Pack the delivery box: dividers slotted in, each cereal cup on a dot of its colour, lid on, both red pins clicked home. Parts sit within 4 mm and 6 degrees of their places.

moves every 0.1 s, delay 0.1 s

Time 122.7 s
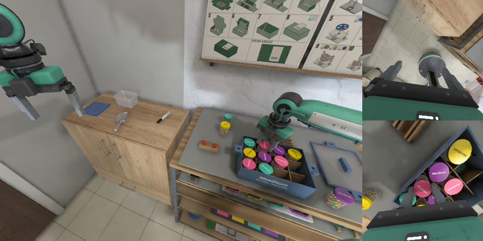C540 R592624353500600500558500418046e653561284 L415561328500600500599500514110e354522259

R500503500
R500500499
R499499499500499501506
R499499499
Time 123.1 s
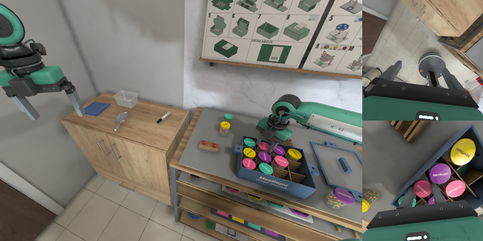C540 R592625353500600500558500419051e653562284 L415561328500600500599500514110e354522259

hold
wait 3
R500490499
R500480500
R498472503501501499500
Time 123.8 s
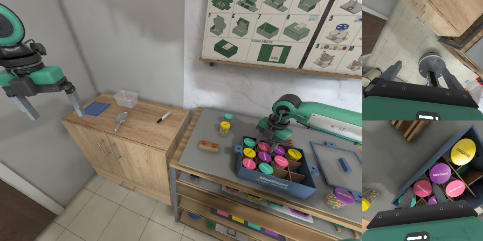C540 R592622354499600500558500419052e653561284 L415561328500600500599500514110e354522259

R494471509501501499510
R488480523501502500500e487493525 Le501501502
R483493536501504500500e480495536
R479501543501504499500e475497541
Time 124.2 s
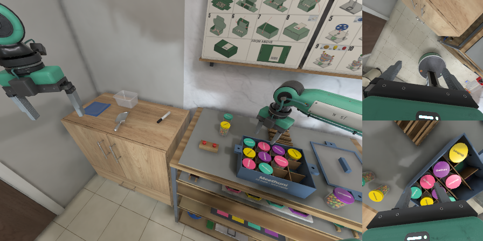C540 R588613361500600501556501417062e648558293 L415561328500600500599500514110e354522259

R478503545502504499500
R478502545502505499500
R478503545502505499500
R478503546503504499500
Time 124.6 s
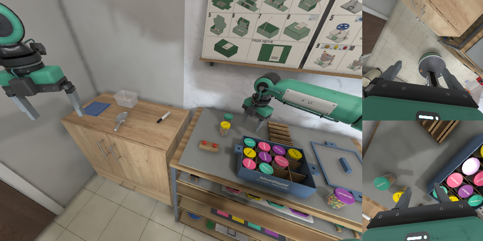C540 R579614381501600502550501414062e635558310 L415561328500600500599500514110e354522259

R479503546503504499500
R479503545503504500500
R480504542503504500500
R486505530501503500500e469500522 Le501500502
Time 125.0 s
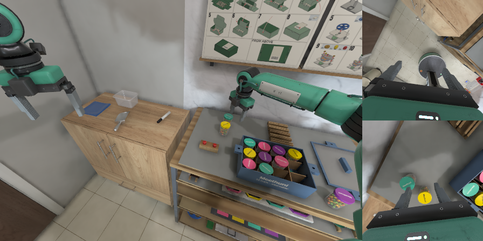C540 R569616401502600505545504411062e620559323 L415561327500600500599500514110e354522259

R492507518
R497504508
hold
R501499499
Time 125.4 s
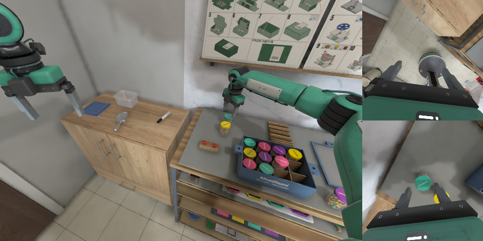C540 R565619408502600505543504410062e615559326 L415561327500600500599500514110e354522258

R501499499500501500500
hold
hold
hold
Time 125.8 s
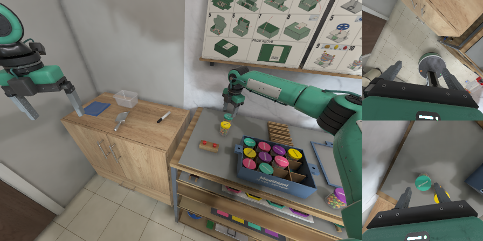C540 R566619408502600505542504409062e614559327 L415561327500600500599500514110e354522259

hold
hold
hold
R501499499
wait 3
R501507498498500501500
R503515498497500501500
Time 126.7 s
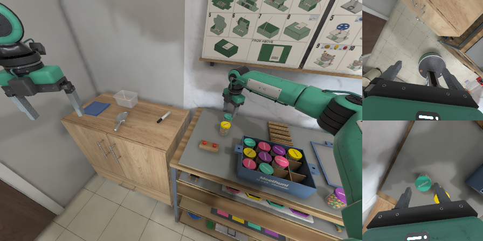C540 R566620408501600504542503409062e614560327 L415561327500600500599500514110e354522259

R502518499497500501500
R501515499498500501500
R500508499
hold
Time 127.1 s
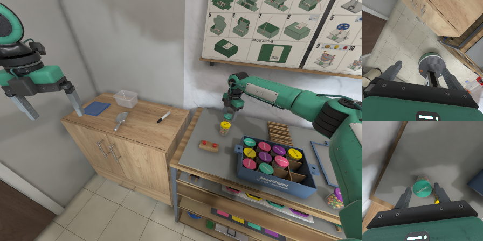C540 R567627408500600500542500409062e613563327 L415561327500600500599500514110e354522258

R500499499
R500499499500500500482
hold
hold
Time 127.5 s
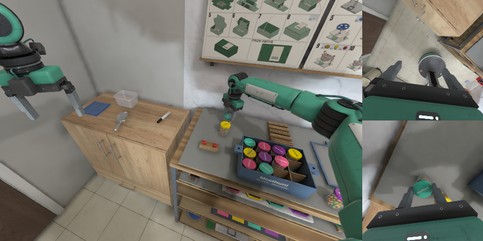C540 R567627408500600500542500409048e613563327 L415561327500600500599500514110e354522258

hold
R500498499
R501490497501500500500
R503480494503500499496
R509470484502501499500
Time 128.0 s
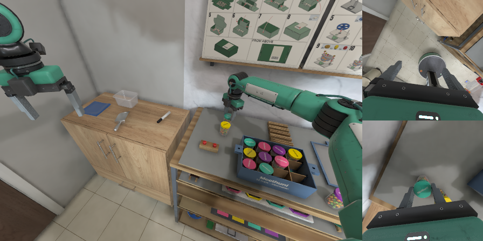C540 R567624407500600501542501409046e615561326 L415561327500600500599500514110e354522258

R516465472500502500500
R520464466498502501500
R522465463498503501500
R523471460498504501500
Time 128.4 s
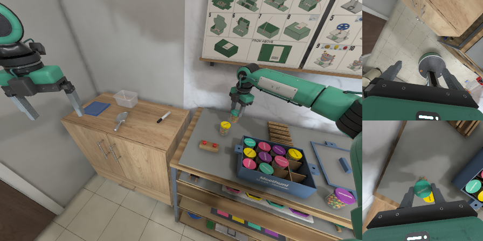C540 R574609396501600502540501408046e628556317 L415561327500600500599500514110e354522259

R525479456498503501500
R527488454498503501500
R528495453499504500500
R529500452499504500500e530501459
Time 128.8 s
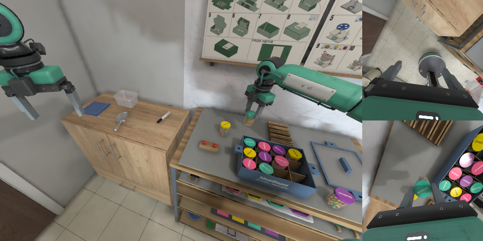C540 R585601378500600501535501406046e643555301 L415561327500600500599500514110e354522259

R528501451499504500500
R528500451499504500500
R528500452499504500500
R528500452499503501500
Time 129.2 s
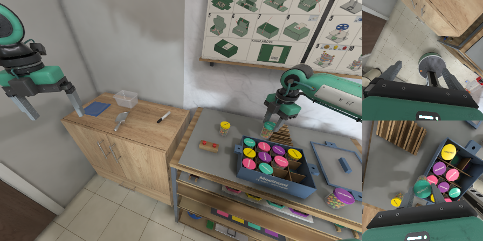C540 R598602358500600501529500404046e655557281 L415561328500600500599500514110e354522259

R528501452499503501500
R528501452500504500500
R526501455500504500500
R519504466499503500500
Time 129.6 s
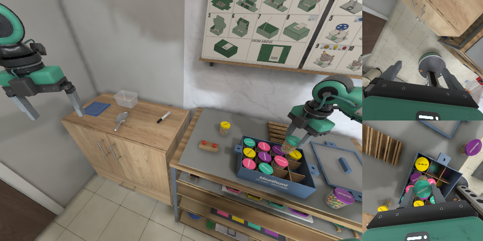C540 R610603337500600501524501403046e662560257 L415561328500600500599500514110e354522259

R512508479
R505506491
R501501497
hold
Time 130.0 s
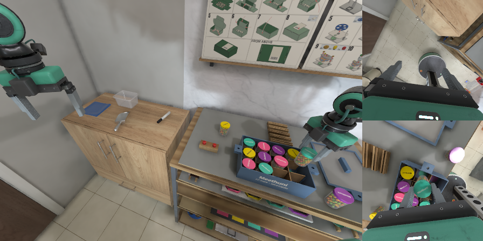C540 R615605330500600500522500403046e662560251 L415561328500600500599500514110e354522259

hold
hold
hold
hold
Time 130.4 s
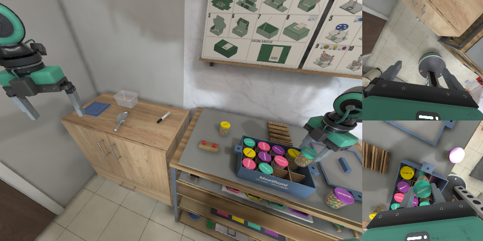C540 R615605330500600500522500403046e662560251 L415561328500600500599500514110e354522259

R498499499
hold
R499499499
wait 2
R499507499500502500500
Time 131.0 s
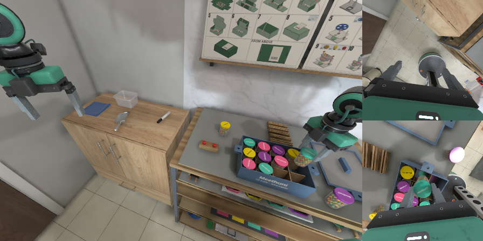C540 R615605330500600500522500403046e662560251 L415561328500600500599500514110e354522259

R499516499500504500500
R499525499
R499530499501501500500e500503500
R500528499e500503501
